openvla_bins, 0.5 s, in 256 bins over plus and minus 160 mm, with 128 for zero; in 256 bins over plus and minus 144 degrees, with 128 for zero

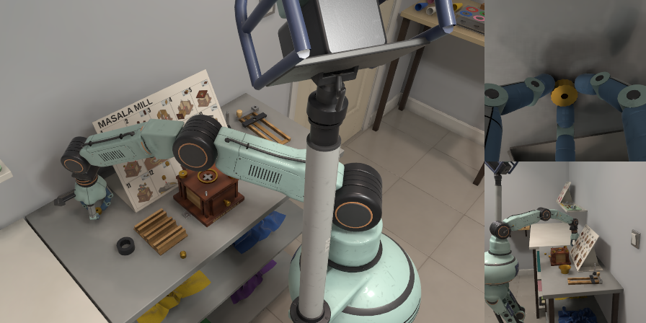R -440 146 1341, -7 65 76, -16 -76 63, 23, tips 0 -20 147, 17 9 147, -17 10 147. Base. Camera 1049, 2 -73 -68

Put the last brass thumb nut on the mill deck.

128 128 128 128 128 128 9 128 136 124 117 122 122 138 122 122 128 128 128
